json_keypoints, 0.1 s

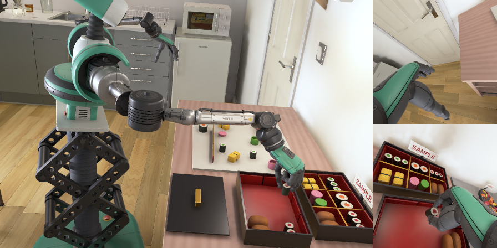R 528 -641 92, 0 0 -100, 68 -73 0, 9, tips 15 31 124, 15 65 125, 6 44 69, -10 41 62, -21 40 55. L 423 339 212, 0 0 -100, -98 -18 0, 96, tips 15 12 123, 21 -106 124, 4 -106 125, -13 -107 122, -28 -104 102. Base. Camera -73 -1354 689, 32 85 -43, 95 -32 7
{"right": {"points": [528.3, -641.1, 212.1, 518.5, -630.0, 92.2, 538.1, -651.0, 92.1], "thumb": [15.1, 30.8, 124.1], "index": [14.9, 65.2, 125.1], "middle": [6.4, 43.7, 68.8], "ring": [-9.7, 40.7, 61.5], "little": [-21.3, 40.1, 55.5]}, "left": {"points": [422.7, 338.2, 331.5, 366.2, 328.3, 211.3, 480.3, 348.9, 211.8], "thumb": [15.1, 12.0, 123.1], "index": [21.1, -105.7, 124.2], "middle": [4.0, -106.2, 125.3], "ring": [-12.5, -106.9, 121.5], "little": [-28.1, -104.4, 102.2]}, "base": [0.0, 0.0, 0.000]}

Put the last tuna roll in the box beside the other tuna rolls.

{"right": {"points": [506.6, -685.4, 212.7, 501.2, -677.7, 92.7, 513.6, -693.4, 92.8], "thumb": [15.3, 33.5, 123.8], "index": [15.5, 62.3, 124.6], "middle": [6.3, 43.7, 68.7], "ring": [-9.8, 40.9, 61.5], "little": [-21.0, 40.1, 55.4]}, "left": {"points": [422.6, 338.1, 331.3, 366.0, 328.2, 211.1, 480.2, 348.8, 211.6]}, "base": [-0.2, -0.1, 0.000]}
